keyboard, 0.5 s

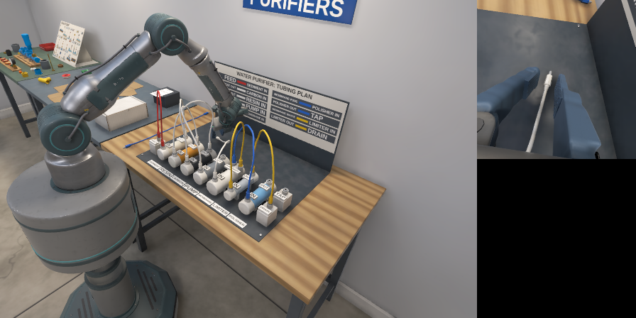R -61 679 1190, -18 79 59, 89 -12 44, 30. Base. Camera 727, 2 57 82, 100 -4 0

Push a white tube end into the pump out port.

> a4 f24 w5 k1 x8
